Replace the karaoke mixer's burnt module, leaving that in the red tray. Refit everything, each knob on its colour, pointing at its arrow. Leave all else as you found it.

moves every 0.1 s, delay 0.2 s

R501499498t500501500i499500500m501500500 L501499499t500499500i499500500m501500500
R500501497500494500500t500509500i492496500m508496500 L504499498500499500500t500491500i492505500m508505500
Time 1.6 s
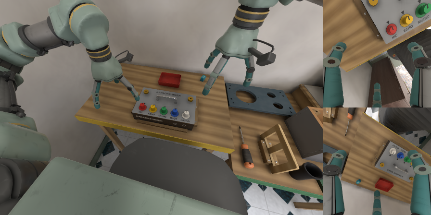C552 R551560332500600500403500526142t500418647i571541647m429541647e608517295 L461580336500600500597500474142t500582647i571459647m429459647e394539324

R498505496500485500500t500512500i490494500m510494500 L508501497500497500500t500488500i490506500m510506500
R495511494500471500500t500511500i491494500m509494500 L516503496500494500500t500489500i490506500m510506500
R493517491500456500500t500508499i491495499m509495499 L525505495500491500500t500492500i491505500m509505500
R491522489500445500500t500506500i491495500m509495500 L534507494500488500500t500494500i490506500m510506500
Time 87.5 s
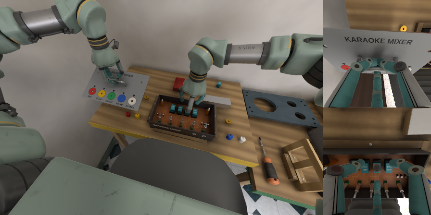C552 R536605343500600500571500430064t500460646i534520647m465520647e595531307 L452582357500600500596500526000t500507646i505498646m494497645e393528320

R500515499t500506500i495497500m505497500
Rt500506500i495497500m501500500
R501501499t500505500i495497500
Rt500506500i495497500
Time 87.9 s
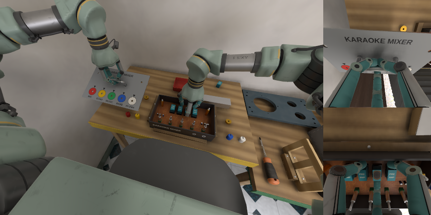C552 R536613343500600500571500430054t500465647i529517647m468518647e595536308 L452582357500600500596500526000t500507646i505498646m494497645e393528320

Rt500505500i495497500
Rt500505500i495497500
Rt500505500i495497500
Rt500505500i495497500
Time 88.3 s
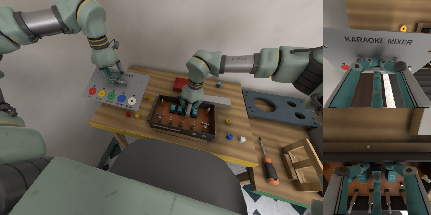C552 R536613343500600500571500430045t500473647i523514647m468519647e595536308 L452582357500600500596500526000t500507646i505498646m494497645e393528320

Rt500505500i494497500
Rt500505500i495497500
Rt500505500i494497500
Rt500505500i494497500
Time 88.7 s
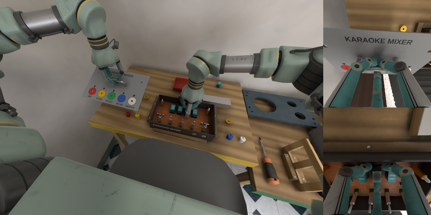C552 R536613343500600500571500430036t500479647i517510647m468519647e595536308 L452582357500600500596500526000t500507646i505498646m494497645e393528320

Rt500505500i498499499
Rt500504498i494496496m506497498
Rt500509495i487492492m514492496
Rt500514492i480488487m522487492
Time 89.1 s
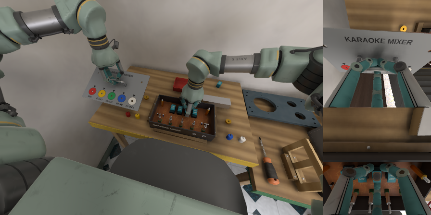C552 R536613343500600500571500430030t500484648i514508648m468519647e595536308 L452582357500600500596500526000t500507646i505498646m494497645e393528320

Rt500515491i479488486m523487491
R500497498t500515492
R500495498i480489487
R500492498
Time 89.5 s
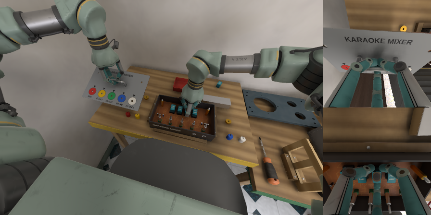C552 R536614343500600500571500430027t500485646i512507646m469518646e595536308 L452582357500600500596500526000t500507646i505498646m494497645e393528319

R500491498
R501492498
R501494499
R501495499i480491488
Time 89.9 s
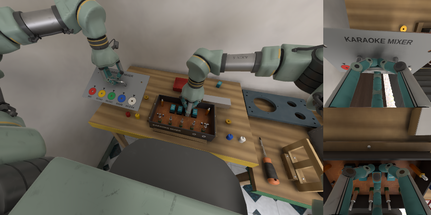C552 R536612343500600500571500430027t500485646i512506646m469518646e595535308 L452582357500600500596500526000t500507646i505498646m494497645e393528319

R501495499
hold
Rm521486492
hold
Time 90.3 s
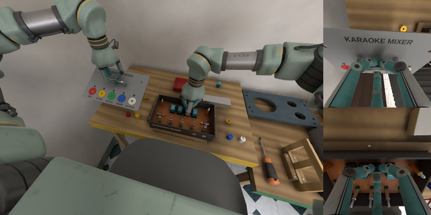C552 R536610343500600500571500430027t500485646i512506646m470519646e595534308 L452582357500600500596500526000t500507646i505498646m494497645e393528320

R501498499
hold
hold
R500489498
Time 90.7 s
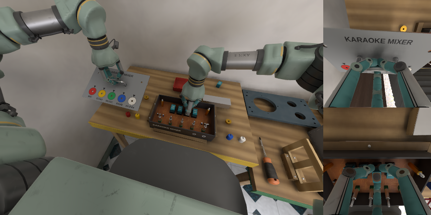C552 R536610343500600500571500430027t500485646i512506646m469518646e595534308 L452582357500600500596500526000t500507646i505498646m494497645e393528320

R500478499500499500500i479492488m521486491
R501462504501497500500
R502455511501492500500
R503464527502481499500
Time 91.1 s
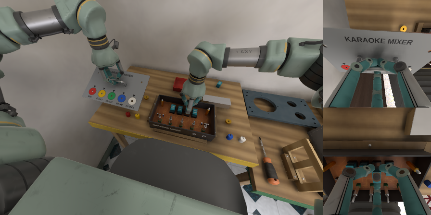C552 R536606343500600500572500430027t500485646i512507646m469518646e595532307 L452582357500600500596500526000t500507646i505498646m494497645e393528319

R504480543502469499500
R506493555503461498500
R507497560503458499500
R507499560504458499500
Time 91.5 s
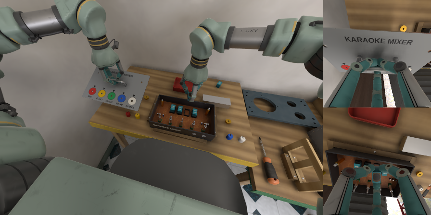C552 R537595354501600502587500450027t500485646i511507646m468517646e591525307 L452582357500600500596500526000t500507646i505498646m494497645e393528320

R507500558504459499500i480492489m523488492
R506505552504462499500
R506510547504464499500
R504517535503473499500
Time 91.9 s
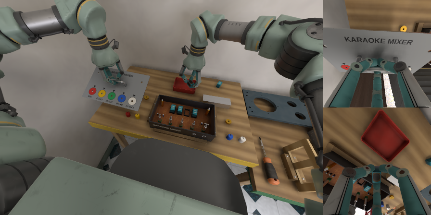C552 R539595373500600505600500492027t500485646i511507646m468517646e579527312 L452582357500600500596500526000t500507646i505498646m494497645e393528319

R503521521
R502519507502494499500
R502511500
hold
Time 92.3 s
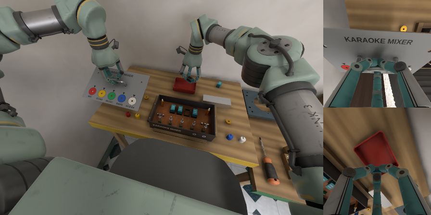C552 R540601388499600507596499526027t500485646i511507646m469518647e565536316 L452582357500600500596500526000t500507646i505498646m494497645e393528319

hold
hold
hold
hold
hold
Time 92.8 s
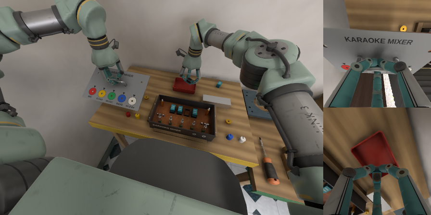C552 R540603388499600509596498527027t500485646i511507646m469518647e565538316 L452582357500600500596500526000t500507646i505498646m494497645e393528319

R501499496
hold
R501498496
Rt499513493m523488491
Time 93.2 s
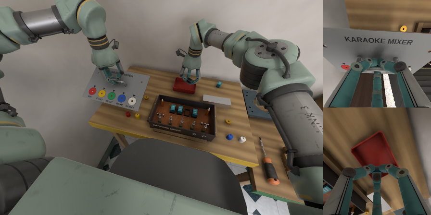C552 R540604388499600509596498527027t500485646i511507646m469518647e565538316 L452582357500600500596500526000t500507646i505498646m494497645e393528319

hold
hold
R501507498
R502515500
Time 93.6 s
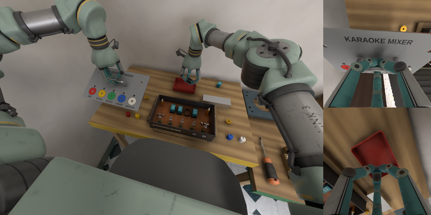C552 R540603388499600509596498527027t500486645i512507646m469518647e566538316 L452582357500600500596500526000t500507646i505498646m494497645e393528319

R502523499
R502523499
R501521497
R501516497
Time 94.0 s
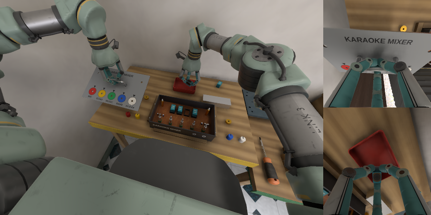C552 R541608388499600509596498527027t500486645i512507646m469518647e565541317 L452582357500600500596500526000t500507646i505498646m494497645e393528319

R500509497
hold
hold
hold
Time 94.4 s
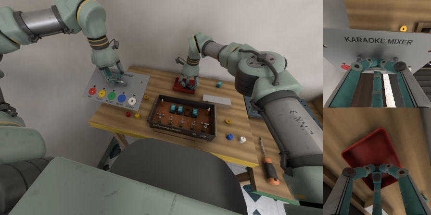C552 R541615388499600509596498527027t500486645i512507646m469518647e565545317 L452582357500600500596500526000t500507646i505498646m494497645e393528319

Rt499510496i484494492m518490494
Rt500503499i495498498m506496499
Rt500499500i501500500m499500500
Rt500498500i502501500m498501500
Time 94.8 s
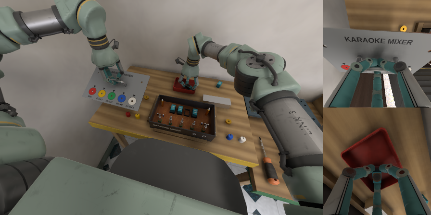C552 R541615388499600509596498527027t500486646i512507647m469518647e565546317 L452582357500600500596500526000t500507646i505498646m494497645e393528319

R501498497t500497499i502502499m498502499
R501496497t500496500i503502500m497502500
R501488497t500491500i510506500m496502500
R503479497500502501500t500493501i508504500m500499500
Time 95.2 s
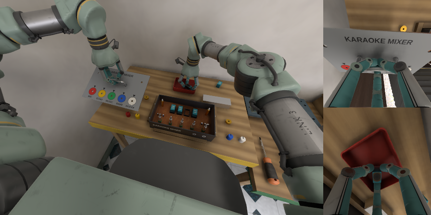C552 R541615388499600509596498527033t500483646i514508647m466520647e565546317 L452582357500600500596500526000t500507646i505498646m494497645e393528319

R513471498501511501500m503498500
R527471499502522502500m506497500
R543478500502535503500m506497500
R554489501503544505500m506496500
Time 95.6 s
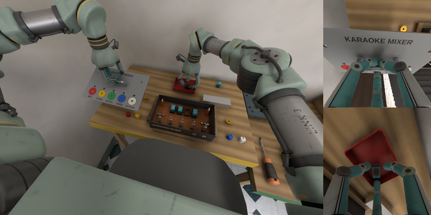C552 R542609388499600509597499524045t500475646i522513647m465520647e566542316 L452582357500600500596500526000t500507646i505498646m494497645e393528319

R560496501503549505500m506496500
R562499501504551505500m506496500
R561499501505551506500m505497500
R561499501506552506500
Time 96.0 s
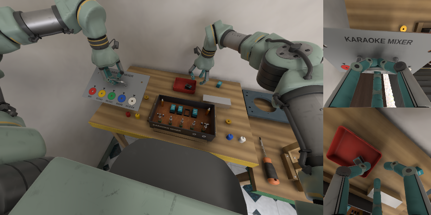C552 R558604390500599512597503477040t500475647i522513647m472516647e578539314 L452582357500600500596500526000t500507646i505498646m494497645e393528319

R559500501507551506500m502499500
R556502501506548506500
R542508500505535505500
R526513499503521503500
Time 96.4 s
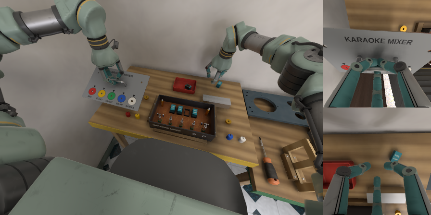C552 R579604391502598518565512425036t500475647i523513647m477513647e590539310 L452582357500600500596500526000t500507646i505498646m494497645e392528319

R511512498
R503506498500503500500
hold
hold
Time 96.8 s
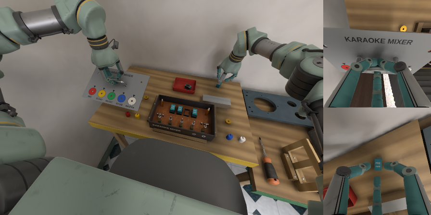C552 R591608392504598521536518409036t500475647i523513647m477513647e595542309 L452582357500600500596500526000t500507646i505498646m494497645e392528319

hold
R499506498500501493500
R498514498499502488500t500504500i496498500m504498500
R497520498499502488500t500505500i496497500
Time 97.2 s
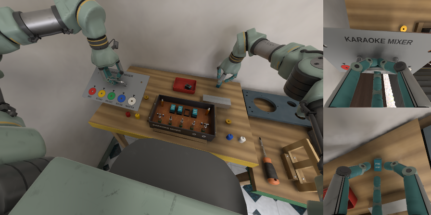C552 R591609392504598521535518408036t500475647i523513647m477513647e595543309 L452582357500600500596500526000t500507646i505498646m494497645e392528319

R499519498t500505500i496497500m504498500
R500513497t500505500i496497500m504497500
R501506497t500505500i496498500m504497500
Rt500505500i495498500m504497500
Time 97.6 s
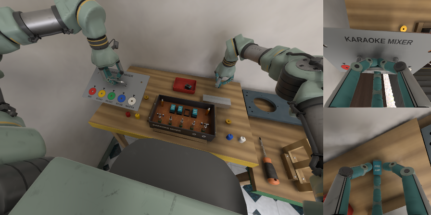C552 R590615392516597520536513407027t500479647i519511647m481511647e591545311 L452582357500600500596500526000t500507646i505498646m494497645e393528319

Rt500501499i498499499m502499499
Rt500506497i492495496m508496496
Rt500511494i486491492m513493492
Rt500514494i483490491m516491491
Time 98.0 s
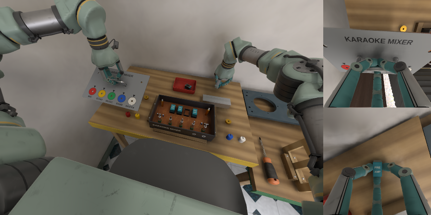C552 R590616392517597520535513407022t500482647i517510647m483509647e591546311 L452582357500600500596500526000t500507646i505498646m494497645e392528320

R500497498t500513494i484490491
R500488498
R500476498
R501459498
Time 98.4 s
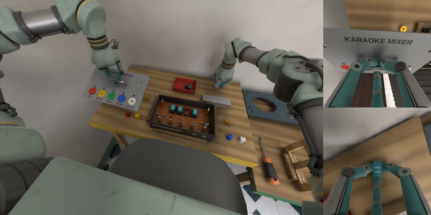C552 R590617392516597520535513407019t500483646i516510646m485509646e591546311 L452582357500600500596500526000t500507646i505498646m494497645e392528319

R499449495
R491449487500498500500
R479457477500495500500
R468474466500492500500
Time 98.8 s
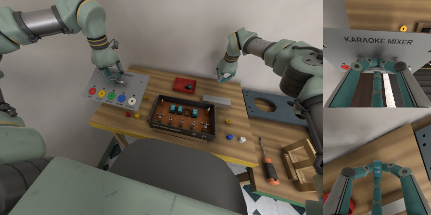C552 R590606392516597520535513407019t500483646i516510646m485509646e591539310 L452582357500600500596500526000t500507646i505498646m494497645e392528319

R461487459500491500500
R457497455500490500500
R456498454500490500500i485489491
R455499454499489500500
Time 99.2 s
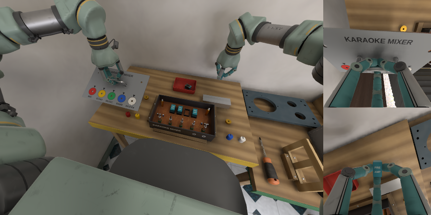C552 R581595383515597521543513410019t500483646i516510646m485509646e598527305 L452582357500600500596500526000t500507646i505498646m494497645e392528319

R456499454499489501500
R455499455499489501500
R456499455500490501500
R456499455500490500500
